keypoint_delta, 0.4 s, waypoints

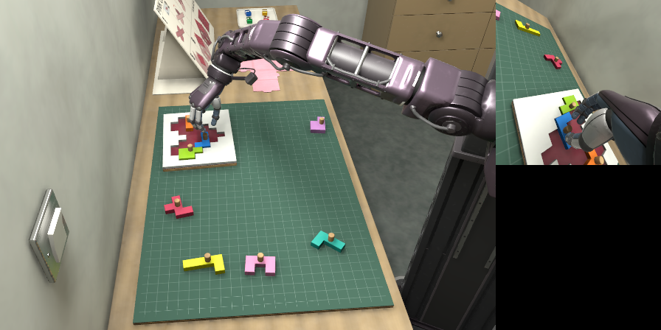R -105 713 948, 0 100 0, -79 0 -61, 22, tips 13 22 105, 20 57 105, 6 57 105, -8 34 55, -18 33 50. Base. Camera 788, 0 67 74, 100 1 0

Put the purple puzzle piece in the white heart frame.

R577500519513500483488500517t500499500i500500500m500500500r500500500l500500500 B500500500
